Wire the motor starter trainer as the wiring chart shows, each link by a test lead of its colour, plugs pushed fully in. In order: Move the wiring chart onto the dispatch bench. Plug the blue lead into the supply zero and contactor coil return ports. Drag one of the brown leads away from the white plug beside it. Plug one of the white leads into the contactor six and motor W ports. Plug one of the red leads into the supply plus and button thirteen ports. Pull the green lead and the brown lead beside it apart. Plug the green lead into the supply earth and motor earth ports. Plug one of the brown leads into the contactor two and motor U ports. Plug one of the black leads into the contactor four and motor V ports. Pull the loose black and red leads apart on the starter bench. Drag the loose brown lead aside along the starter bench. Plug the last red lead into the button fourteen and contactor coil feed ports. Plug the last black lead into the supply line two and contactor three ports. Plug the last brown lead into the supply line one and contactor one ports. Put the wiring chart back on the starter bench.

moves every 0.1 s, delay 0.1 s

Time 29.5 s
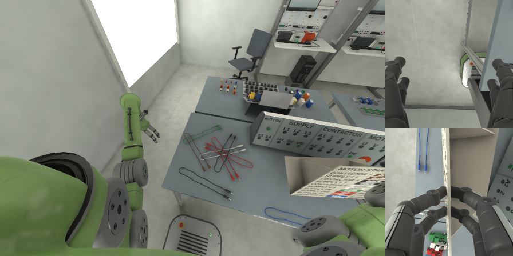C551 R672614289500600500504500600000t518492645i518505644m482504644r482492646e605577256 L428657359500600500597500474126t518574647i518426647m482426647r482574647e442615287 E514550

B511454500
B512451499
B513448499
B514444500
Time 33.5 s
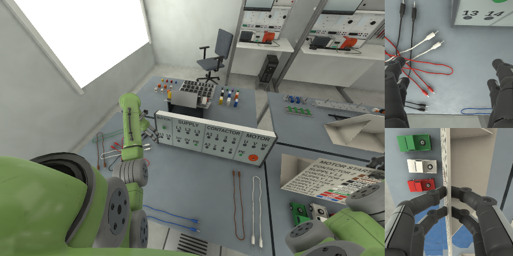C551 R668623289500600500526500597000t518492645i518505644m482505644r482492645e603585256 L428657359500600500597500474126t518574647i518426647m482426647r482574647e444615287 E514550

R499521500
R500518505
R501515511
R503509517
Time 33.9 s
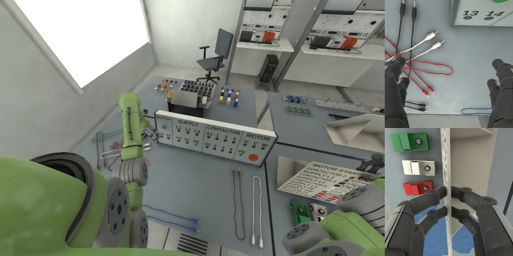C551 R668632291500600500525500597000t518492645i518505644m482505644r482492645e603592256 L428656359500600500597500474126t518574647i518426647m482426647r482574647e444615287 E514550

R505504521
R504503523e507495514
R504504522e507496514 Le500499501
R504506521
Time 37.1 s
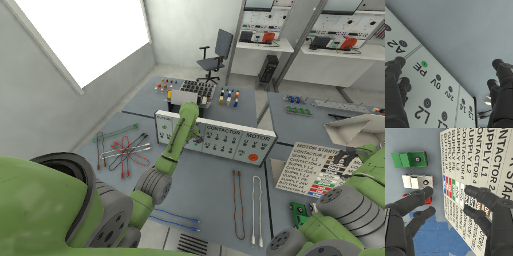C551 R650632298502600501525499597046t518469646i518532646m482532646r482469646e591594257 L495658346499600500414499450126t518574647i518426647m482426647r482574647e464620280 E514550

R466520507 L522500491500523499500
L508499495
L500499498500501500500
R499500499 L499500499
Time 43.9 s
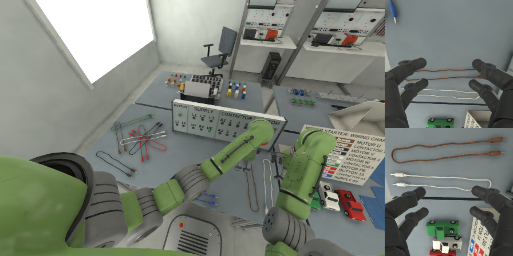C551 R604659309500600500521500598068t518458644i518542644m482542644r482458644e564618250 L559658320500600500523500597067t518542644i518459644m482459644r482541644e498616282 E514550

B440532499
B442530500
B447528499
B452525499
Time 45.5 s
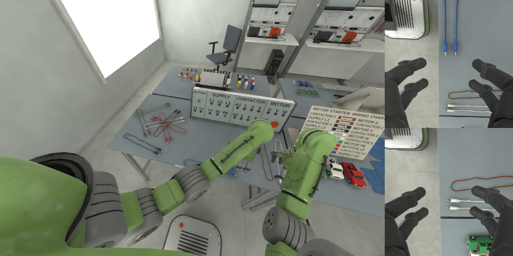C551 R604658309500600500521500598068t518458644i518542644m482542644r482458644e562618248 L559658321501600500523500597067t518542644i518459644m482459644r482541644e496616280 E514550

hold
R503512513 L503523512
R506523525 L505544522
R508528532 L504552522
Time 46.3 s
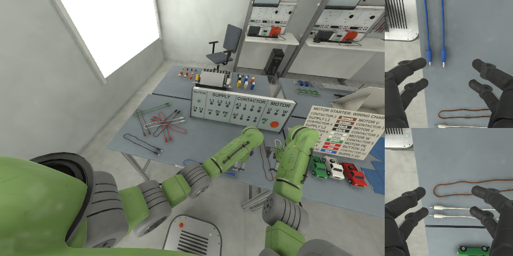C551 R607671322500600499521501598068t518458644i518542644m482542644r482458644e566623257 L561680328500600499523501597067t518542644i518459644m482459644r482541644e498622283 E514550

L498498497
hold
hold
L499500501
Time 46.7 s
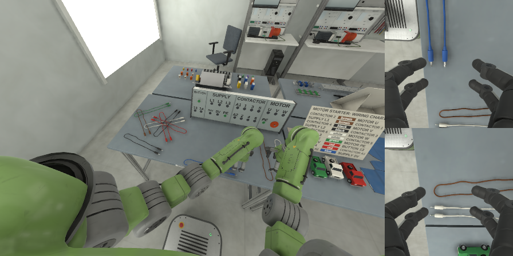C551 R608670323500600500521500598068t518458644i518542644m482542644r482458644e567623259 L562680329500600500523500597067t518542644i518459644m482459644r482541644e499622285 E514550

R499500500 L499500501
R498500500
R498499499
hold
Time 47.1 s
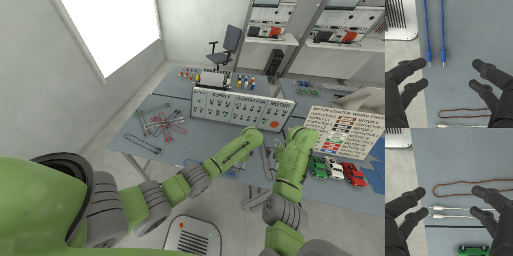C551 R607671323500600500521500598068t518458644i518542644m482542644r482458644e567623258 L561680329500600500523500597067t518542644i518459644m482459644r482541644e498622284 E514550

hold
L499499500
L495507503
L487521508
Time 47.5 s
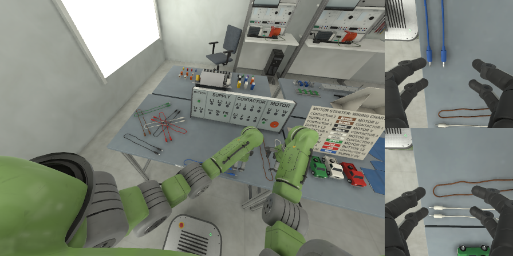C551 R607671323500600500521500598068t518458644i518542644m482542644r482458644e567623258 L562680329500600500523500597067t518542644i518459644m482459644r482541644e498622285 E514550

L482532509
L483533509
L488528506
L494521503
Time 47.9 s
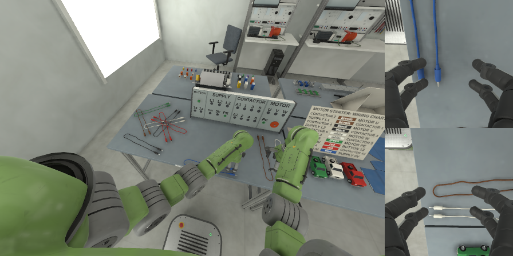C551 R607671323500600500521500598068t518458644i518542644m482542644r482458644e567623258 L556693333500600499523501597067t518542644i518459644m482459644r482541644e495626285 E514550

L498515500501500500500
L499510499
L499505498
hold
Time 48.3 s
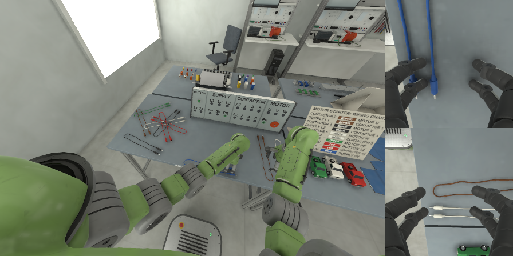C551 R608671323500600500521500598068t518458644i518542644m482542644r482458644e567623258 L555699334500600500523500597067t518542644i518458644m482458644r482541644e495627286 E514550

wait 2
Li500499501m500499501
L499500500r500501501
L499498503
L499497503i500499500
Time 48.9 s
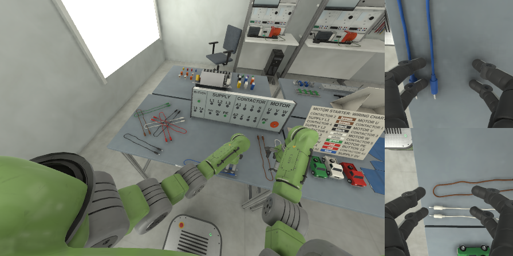C551 R608671323500600500521500598068t518458644i518542644m482542644r482458644e567623258 L555699334500600500523500597068t518542644i518458644m482458644r482542644e495627286 E514550

L499498502
hold
hold
hold
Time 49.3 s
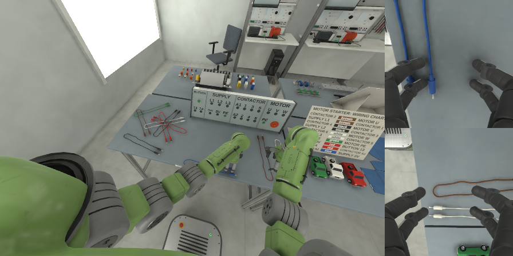C551 R607671323500600500521500598068t518458644i518542644m482542644r482458644e567623258 L555698335500600500523500597068t518542644i518458644m482458644r482543645e495627286 E514550

Li500501500
hold
L499498498
hold
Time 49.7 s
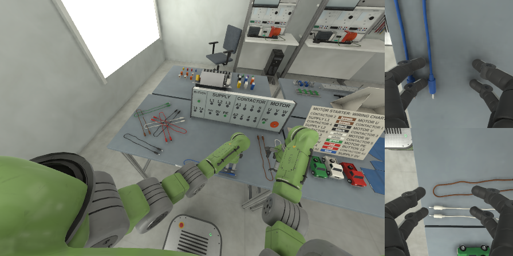C551 R608671323500600500521500598068t518458644i518542644m482542644r482458644e567623258 L555698335500600500523500597068t518542644i518458644m482458644r482543645e495627287 E514550

hold
hold
L499503499t500497496i500503496m500503496r500497496
L498507499t500493492i500508489m500508489r500491489
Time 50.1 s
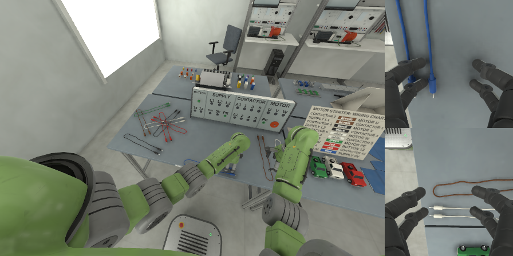C551 R607671323500600500521500598068t518458644i518542644m482542644r482458644e567623258 L555698335500600500523500597068t518542644i518458644m482458644r482543645e495627286 E514550

L498508499t500488488i500511488m500512487r500488487
L498508500t500490491i500511491m500511491r500489491
L499506499i500510496m500510496r500490496
L499504499i500509499m500509499r500491499
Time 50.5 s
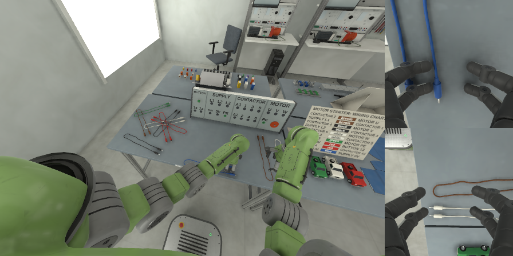C551 R607671323500600500521500598068t518458644i518542644m482542644r482458644e567623258 L555701335500600500523500597044t518530632i518470632m482470632r482530632e495627287 E514550

L499502499t500498500i500512500m500512500r500488500
Lt500495500i500512500m500512500r500488500
Lt500491500i500511500m500511500r500489500
Lt500488500i500505500m500505500r500495500
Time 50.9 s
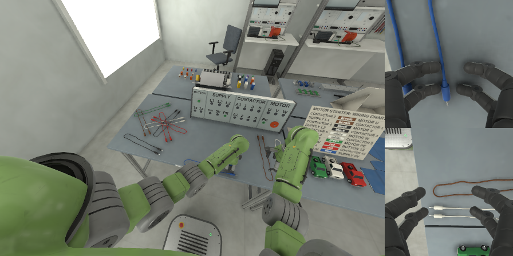C551 R608671323500600500521500598068t518458644i518542644m482542644r482458644e567623258 L555702335500600500523500597027t518526631i518483631m482483631r482517631e496627287 E514550

Lt500489500i500503500m500501500r500499500
Lt500497499m500502499r500498499
Lt500500498i500508497m500509497r500491497
R499500500 L498496499t500497496i500514493m500515493r500485493
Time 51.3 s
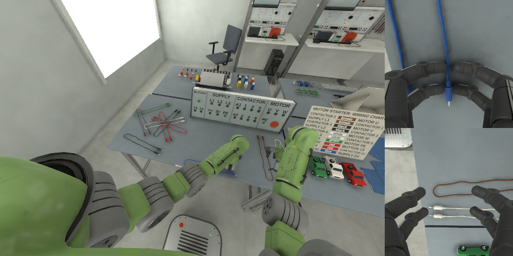C551 R608671323500600500521500598068t518458644i518542644m482542644r482458644e567623258 L555702335500600500523500597009t518514631i518489631m482487631r482513631e496627287 E514550

R500501501 L498490499t500493496i500516491m500518491r500482491
R499499499 L499499499m500518490r500481490
Lt500494498i500510495
Lm500518490r500481489
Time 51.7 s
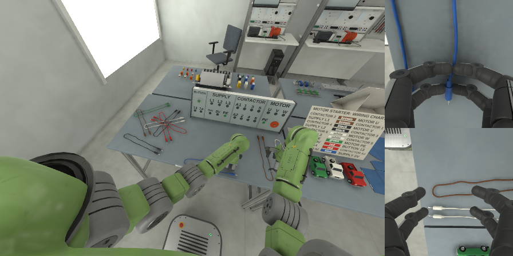C551 R608671323500600500521500598068t518458644i518542644m482542644r482458644e567623258 L555701335500600500523500597000t518512628i518498627m482489631r482512631e495627286 E514550

Lt500494497i500511494m500519490r500480489
Li500511493
Lt500493497
L499496500
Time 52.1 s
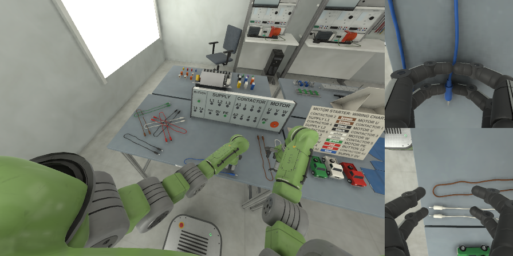C551 R608671323500600500521500598068t518458644i518542644m482542644r482458644e567623258 L555702335500600500523500597000t518512629i518498629m482489631r482512632e495627287 E514550

R498499499 L499481500i500512492m500520489r500479488
R497498499 L496465502
R493499499 L486460507t500493496
R485501498 L474464513
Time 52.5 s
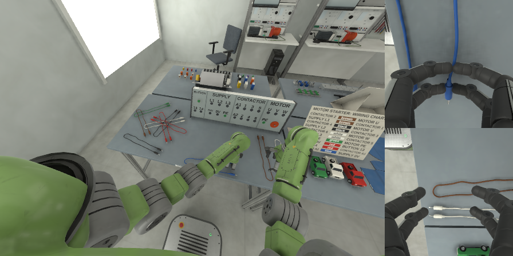C551 R607671323500600500521500598068t518458644i518542644m482542644r482458644e567623258 L555695335500600500523500597000t518512629i518498629m482489632r482512632e494627286 E514550

R467505497 L461470519
R452508497 L453475524
R445510496500501500500 L450479526
R444509496 L450479526
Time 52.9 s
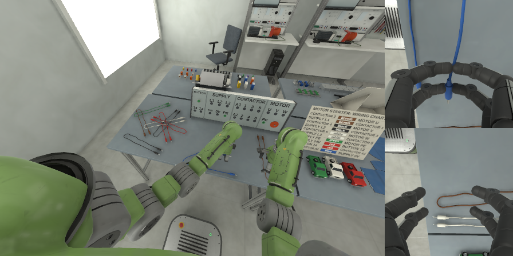C551 R595673322500600500521500598068t518458644i518542644m482542644r482458644e561627254 L541682343500600501523499597000t519511629i518498629m482489632r482512633e486627287 E514550

R445510496 L451479525
R446510496 L456481523
R446510495 L473488514
R450509496500501501500
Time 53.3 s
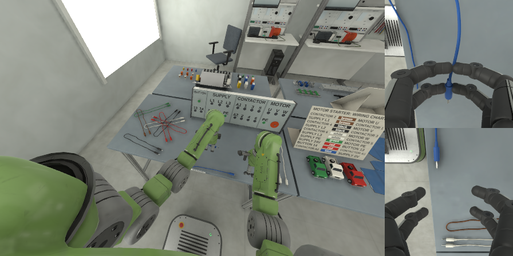C551 R573677321501600500522500597068t518458644i518542644m482542644r482458644e553631247 L522674353501600500523499597000t519511629i518498629m482489632r482512633e479626290 E514550

R470506497 L499499499
R490502498
hold
hold
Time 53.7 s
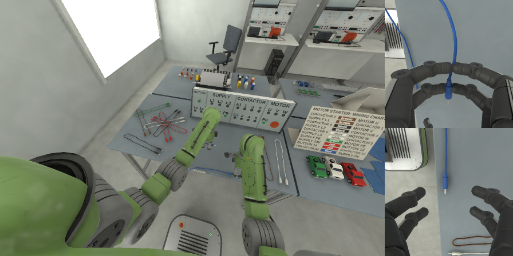C551 R560680320500600500523500597068t518458644i518542644m482542644r482458644e550634245 L519673355500600500523500597000t519511629i518498629m482489632r482512633e478626291 E514550

hold
hold
R499498499
L499499499
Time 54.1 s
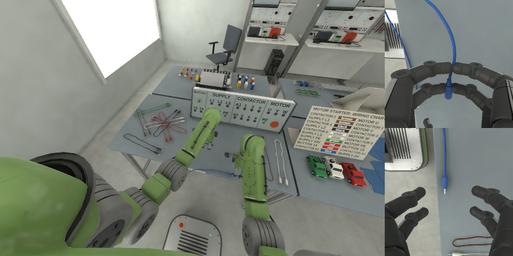C551 R560680320500600500523500597068t518458644i518542644m482542644r482458644e550634244 L519673355500600500523500597000t519511629i518498629m482489632r482512633e478626291 E514550

R499498499
R499499499
hold
hold
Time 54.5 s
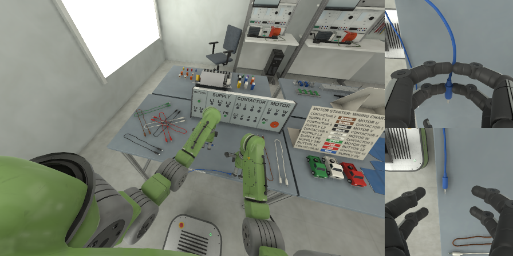C551 R559680320500600500523500597068t518458644i518542644m482542644r482458644e550634245 L519673355500600500523500597000t519511629i518498629m482489632r482512633e478626291 E514550

R495507503e499500503
R489520509500502500500e498503508
R485529513500503499500
R484531514500503499500
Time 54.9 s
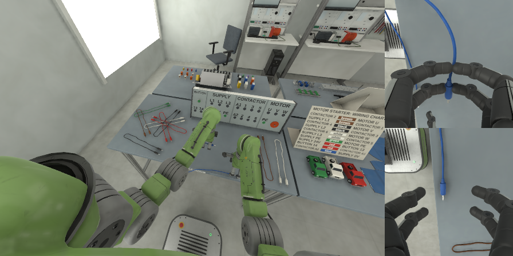C551 R557685322500600500525500597068t518458644i518542644m482542644r482458644e550634246 L519673355500600500523500597000t519511629i518498630m482489632r482512633e478625291 E514550

R488527511
R493523505
R498516502
R500509503
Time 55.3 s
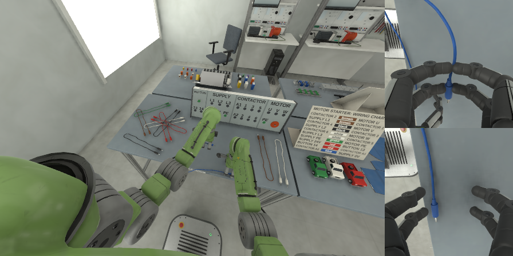C551 R553696326501600499526501596068t518458644i518542644m482542644r482458644e549637249 L519673354500600500523500597000t519511629i518498629m482489632r482512633e478625291 E514550

R501504503
hold
hold
hold
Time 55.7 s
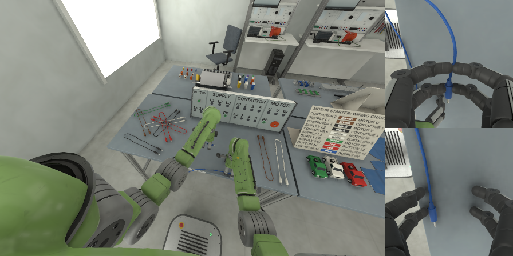C551 R553698327501600499527500596068t518458644i518542644m482542644r482458644e549638250 L519673355500600500523500597000t519511629i518498629m482489632r482512633e478625291 E514550

hold
R500503499t500503496i500497495m500496495r500504495
R500507499501500501500t500507492i500491488m500491488r500509488
R500508499t500512488i500488488m500488488r500512488
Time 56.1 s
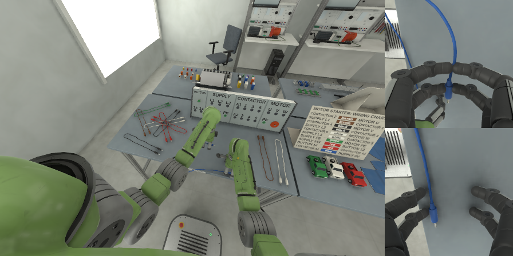C551 R553699328500600500526500596063t518460641i518539641m482539641r482461641e549638250 L519673355500600500523500597000t519511629i518498629m482489632r482512633e478625291 E514550

R500508499t500510491i500489492m500489492r500511492
R499507499i500490497m500490497r500510497
R499504499i500490499m500490499r500510499
R500503499t500503500i500488500m500488500r500512500
